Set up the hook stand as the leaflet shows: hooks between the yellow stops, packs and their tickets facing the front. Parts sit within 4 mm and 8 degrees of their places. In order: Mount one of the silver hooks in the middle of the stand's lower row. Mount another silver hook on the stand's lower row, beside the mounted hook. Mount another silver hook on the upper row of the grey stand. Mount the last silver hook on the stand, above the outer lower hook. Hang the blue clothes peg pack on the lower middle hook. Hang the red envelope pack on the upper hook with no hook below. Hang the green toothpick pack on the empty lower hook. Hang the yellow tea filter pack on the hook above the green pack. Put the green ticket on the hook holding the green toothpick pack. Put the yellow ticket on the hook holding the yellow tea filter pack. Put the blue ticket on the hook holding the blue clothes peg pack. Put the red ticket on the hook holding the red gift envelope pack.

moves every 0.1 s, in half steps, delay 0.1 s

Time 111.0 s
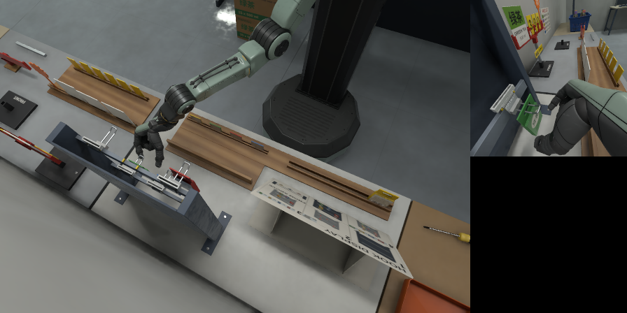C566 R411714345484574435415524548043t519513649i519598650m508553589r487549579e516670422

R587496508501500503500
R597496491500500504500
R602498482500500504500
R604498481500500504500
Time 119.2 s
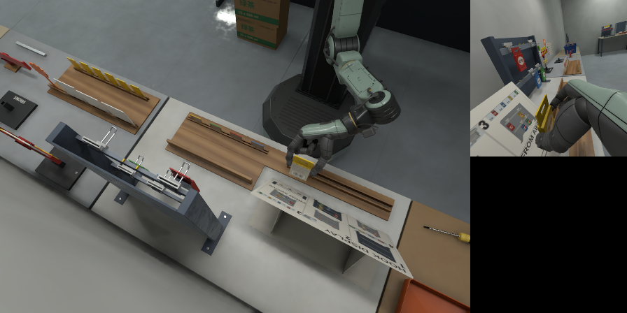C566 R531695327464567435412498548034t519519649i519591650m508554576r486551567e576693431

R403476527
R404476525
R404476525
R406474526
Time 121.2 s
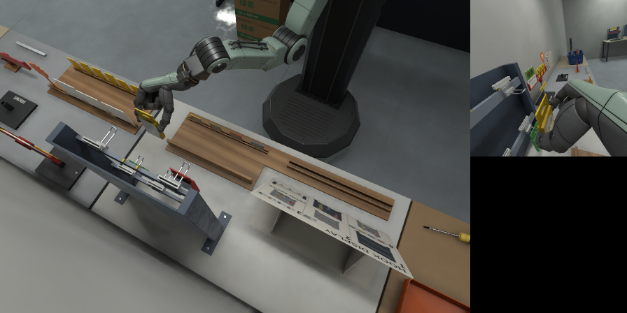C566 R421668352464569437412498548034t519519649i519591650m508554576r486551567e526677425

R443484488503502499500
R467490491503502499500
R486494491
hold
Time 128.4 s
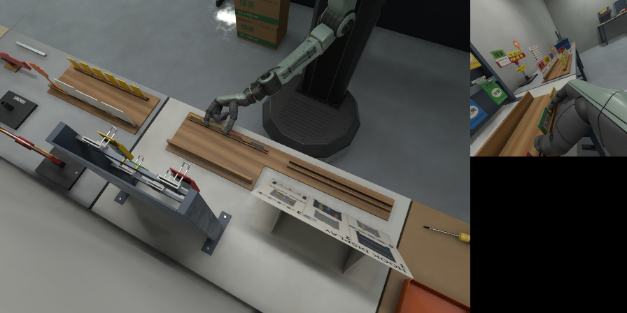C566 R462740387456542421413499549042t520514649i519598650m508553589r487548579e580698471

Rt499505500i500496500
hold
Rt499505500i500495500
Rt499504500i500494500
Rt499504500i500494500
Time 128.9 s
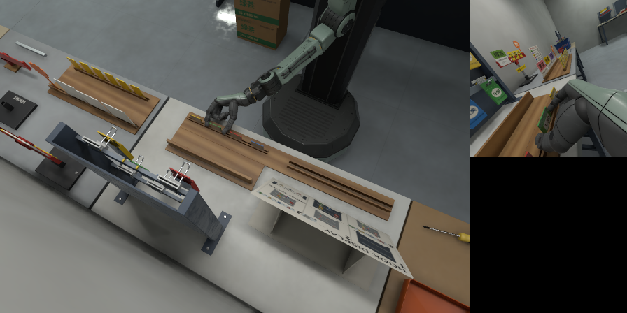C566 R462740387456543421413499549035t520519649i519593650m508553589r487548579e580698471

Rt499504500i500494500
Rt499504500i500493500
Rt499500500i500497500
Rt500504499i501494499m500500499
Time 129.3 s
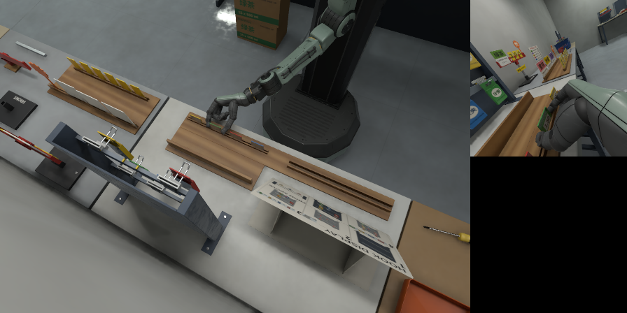C566 R462740387456542421413499549030t520521649i519587651m508553589r487548579e580698471

Rt500510499i501490498m500500496r500500497
Rt501514498i502487497r500500496
Rt500514498m500500496
R500496500t500515497i502486497m500500496r500500497
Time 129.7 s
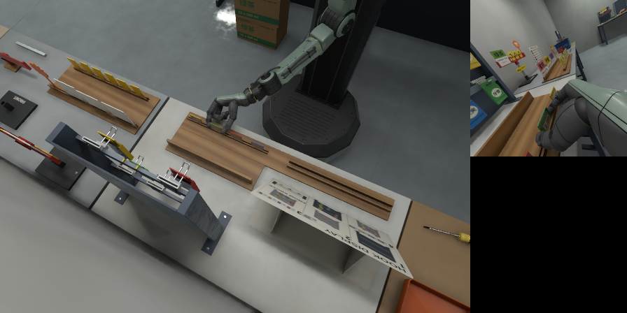C566 R462740387456543421413499549028t520522649i520585650m508553586r487549576e580698471

R500490500m500500496r500500497
R500482500m500500496r500500497
R502478501t501514498m500500496r500501497
R502474501r500501497
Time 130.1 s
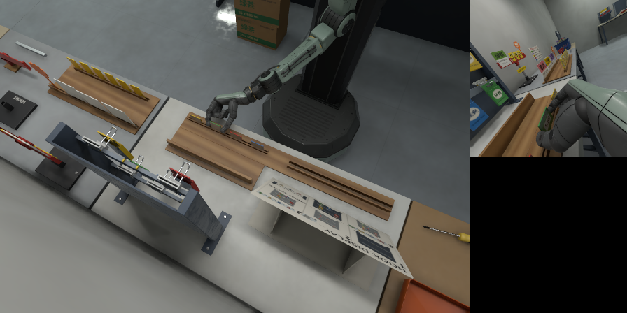C566 R462737387456543421413499549025t520524648i520583650m508553581r487549573e580698472

R498468499t501508499i501493499m500500497r500501497
R492460494497500501500t500505500i500495500m500501497r500501497
R489464490t499495502i499507503m499500511r500499509
R492480494t499496502i499505503
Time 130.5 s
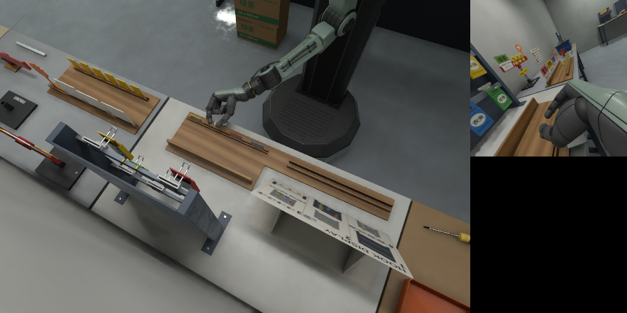C566 R461729386455542421413499549005t521538647i522570648m508553577r487550569e580698472

Rt499500502i500502502r500499509
Rt499505500i500496500
Rt499506500i500494500m500500501
Rt500506500i500495500
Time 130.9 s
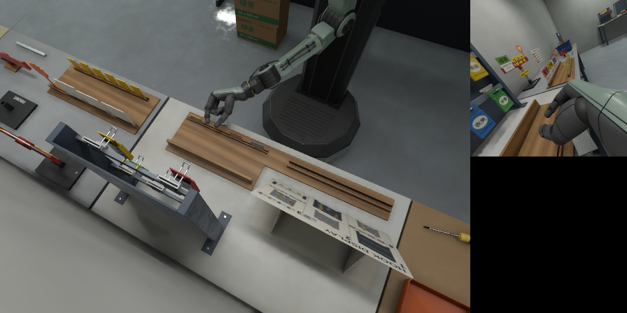C566 R461728385455542421413499549007t519537649i521573650m507553589r487548580e580698472

Ri500495500
Rt500504500i501494500
Rt500505500i501494500
Rt500505500i501494500
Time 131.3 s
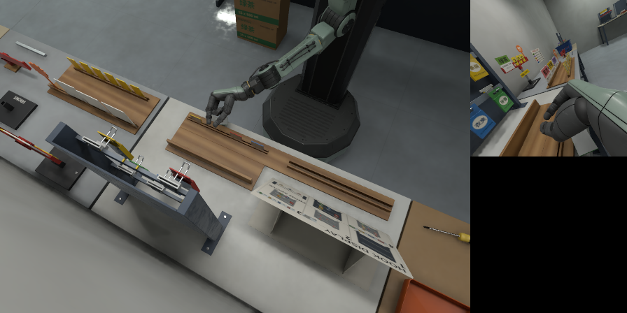C566 R461728385455542421413499549000t519543649i522566651m508553589r487548580e580698472

Rt500501500i500501500
R501502503500496500500t500495500i499510500
R503504508499492502500t500491500i499506499
R503506512498490504500t500489500i498515500
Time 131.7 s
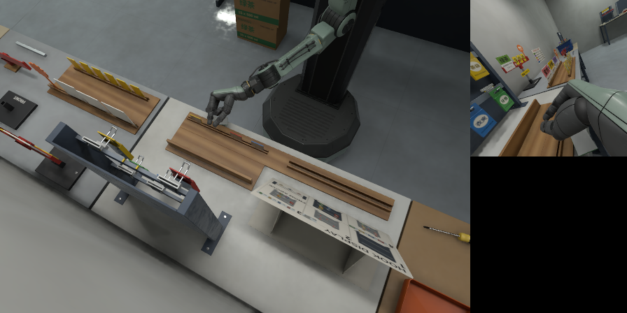C566 R461728386457541420412499547000t520543649i522568651m508553589r487548580e580698472

R503508512498490504500t500489500i498513499
R503506512498490504500t500489500i498515500
R504506511498490504500t500489500i499512500
R503506512500490504500t500488500i499512500
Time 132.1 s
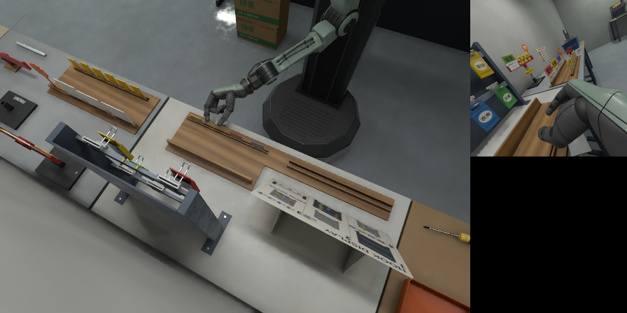C566 R462730388462539416408497540019t519529649i520583650m508553590r487548580e582698472

R500504513500492504500t500489500i500510500
R501502512498494504500
hold
R501500503
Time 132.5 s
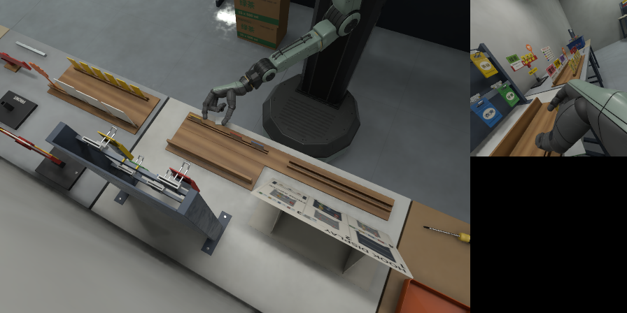C566 R463730391466538414406494535037t519517649i520594650m508553590r487548580e584698472

hold
hold
hold
R499500502504498495500
R500500504508498488500
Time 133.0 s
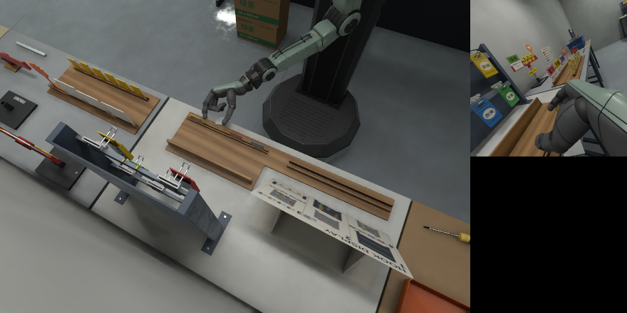C566 R463731391466538414406495534038t519517649i520595650m508553590r487548580e584698472

R500498509512494479500
R499500515517488475500
R499502515511480477500
R499504515505476480500
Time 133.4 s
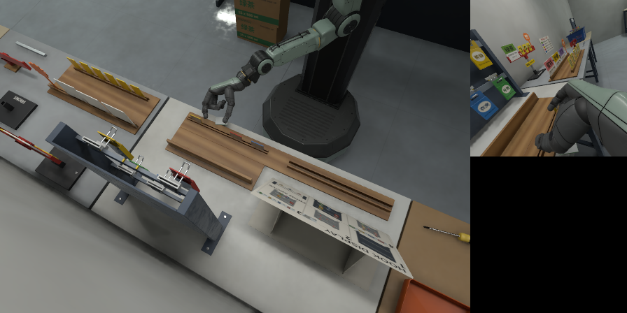C566 R463731393476549416405505530038t519517649i520595650m508553590r487548580e583698471

R501506516501474489500
R501510516495474497500
R501514516488476506500
R503516517485480513500
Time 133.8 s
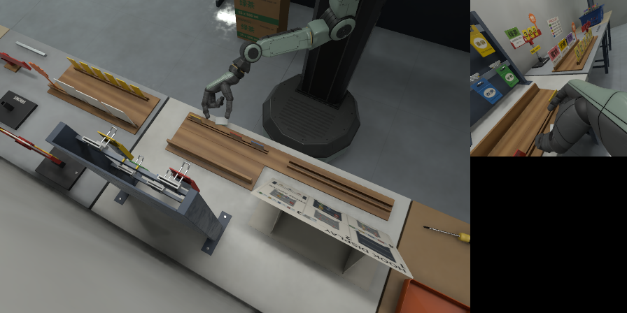C566 R464733396497550414402514511038t519517649i520595650m508553590r487548580e579699468

R506516516484488519500
R507516514484492524500
R507516514486498524500
R505516513486502524500
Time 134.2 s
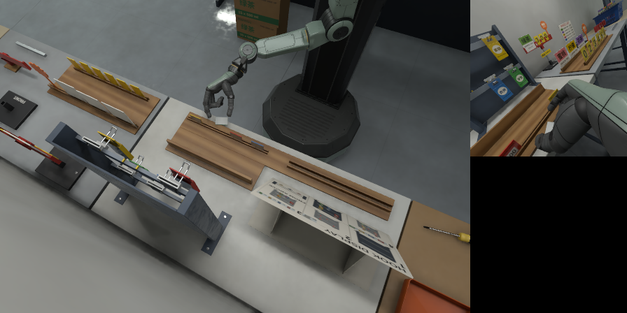C566 R466736400501539408400498499038t519517649i520595650m508553590r487548580e579699467

R504516511488504521500
R504510506492504516500
R503506504496502509500
hold
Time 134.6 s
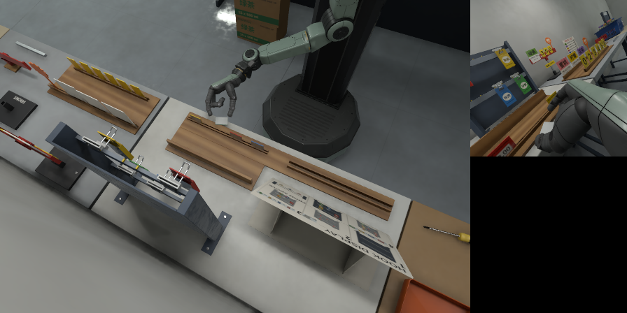C566 R466738401493532406401485502038t519517649i520595650m508553590r487548580e579699467

hold
hold
R501510498
R502520496502502501500
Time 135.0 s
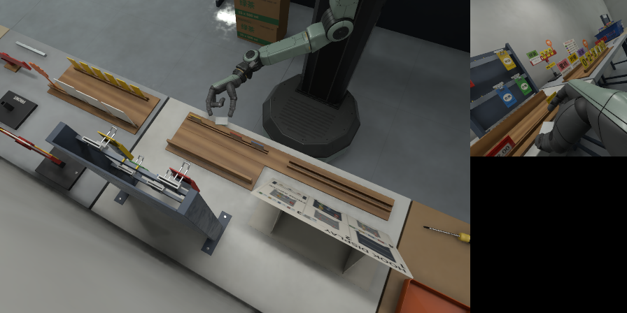C566 R466739402493531405401484502038t519517649i520595650m508553590r487548580e579699467

R500526496
R500526496
R498522499
R500518500
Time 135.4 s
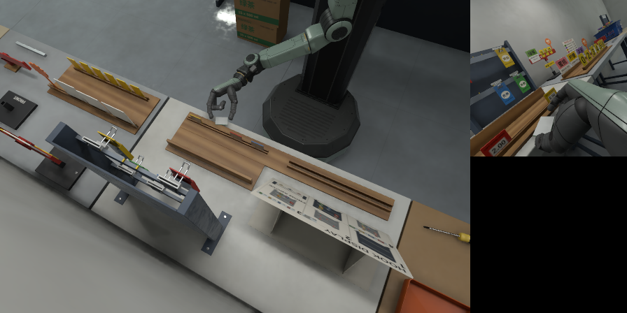C566 R466744401492532406401483503038t519517649i520595650m508553590r487548580e577699467

R500510500
R500504500501500498500i499501500
R501502498
hold
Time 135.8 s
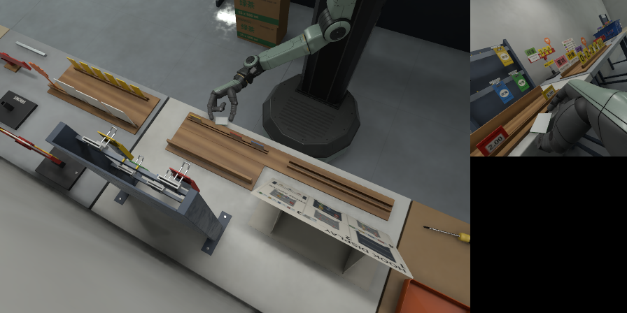C566 R466746401492532406401483503038t519517649i520594650m508553590r487548580e576699467

Rt500503500i499498500
Rt500505500i500495500
R500500500t500505500i500495500
R500500500t500505500i500494500
Rt500504500i500494500
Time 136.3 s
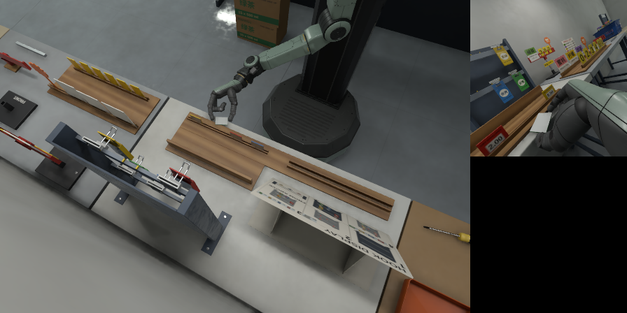C566 R466746401492532406401484503032t520520649i520592650m508553589r487548580e576699467

Rt500504500i500494500
Rt500501499i500497499
Rt501506499i501493499m500500498r500500498
Rt501511498i501488498m500500496r500500496
Rt501513498i501487498
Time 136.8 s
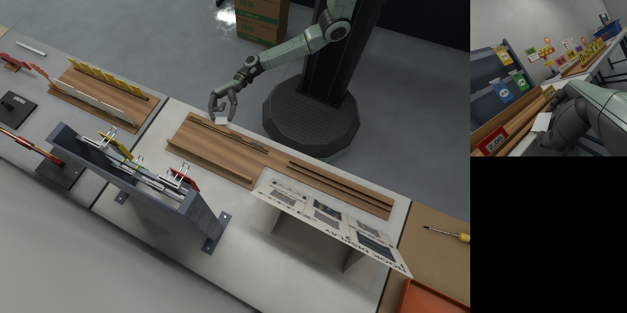C566 R466746401492532406401484503028t520523649i520588650m508553587r487549578e576699467

Rt501514498i501487498m500500496r500500496
Rm500500496r500500497
Rr500500497
Ri501487497m500500496r500501497
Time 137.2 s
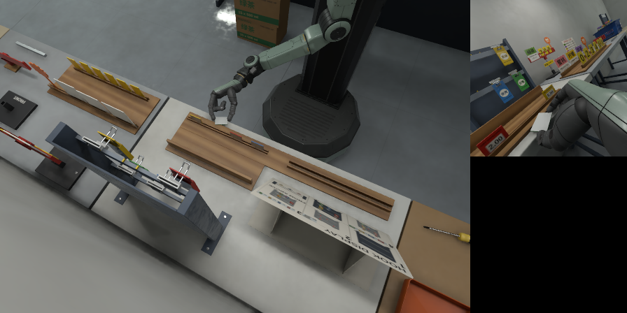C566 R466746401492532406401484503027t520524649i520588650m508553583r487549574e576699467

hold
Rm501500496r500501497
hold
Rm500501497r500501497
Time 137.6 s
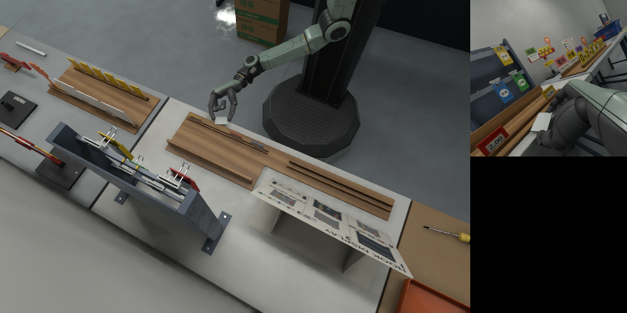C566 R466746401492532406401484503027t520524649i520587650m508553579r487550570e576699467

R500498500
R500494500
R498486499m500501499r500501499
R499482497
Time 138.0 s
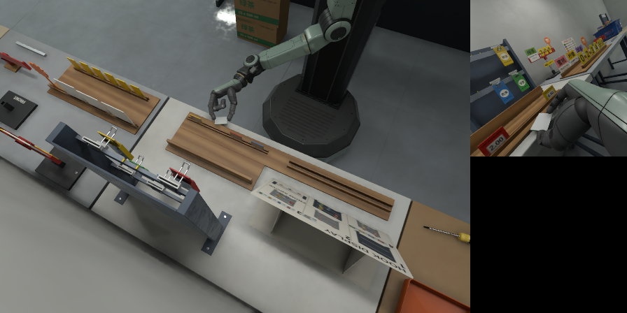C566 R466745401492532406401484503022t520527648i520583649m508554576r487551568e577699467

R496476494t500510498i502489498
R495472493
R496476494500494500500
R498486495503486499500
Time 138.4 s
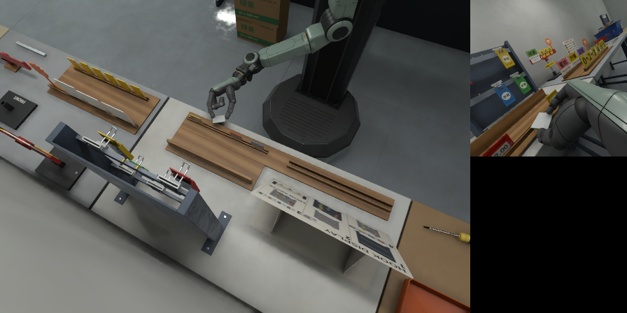C566 R466740400493532406401484502022t520528648i520584649m508555576r487551567e578699467

R494488495511478496500
R492484494514472493500
R492482494517470493500
R493484492520470492500
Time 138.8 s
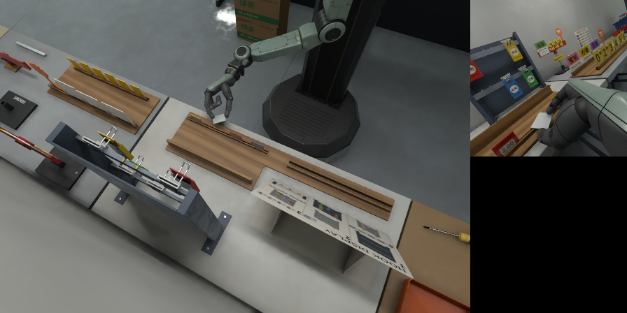C566 R465737399510539409402488484022t520528648i520584649m508555576r487551567e572699466

R494484490521472492500
R494484490522472491500
R494484490525474490500
R494484490527476491500
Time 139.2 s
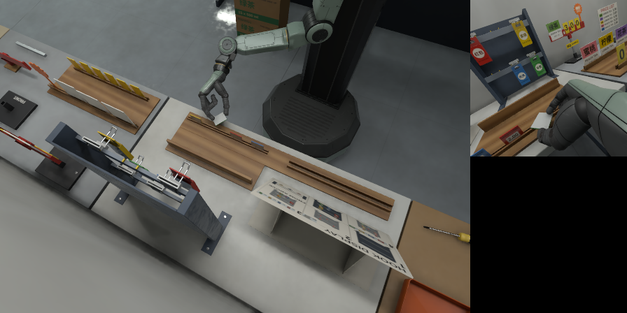C566 R465734397532552421407499462022t520528648i520584649m508555576r487551567e560698465

R494484488528480491500
R494484488529482490500
R496486489531484491500i501487497
R496488489533486491500
